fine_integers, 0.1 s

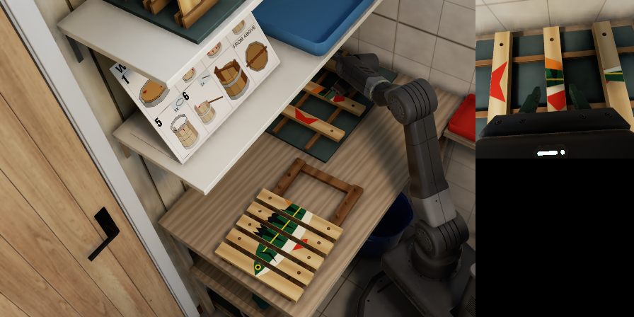R 705 -80 73, 50 18 -85, 34 -94 0, 57. Base. Camera -420 772 1604, 56 -21 -80, -52 -84 -14
70462,-8010,7346,-28866,-5031,-8295,5741,0,0,0

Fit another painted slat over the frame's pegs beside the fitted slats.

70995,-7899,5991,-28864,-5043,-8293,5741,-2,1,0
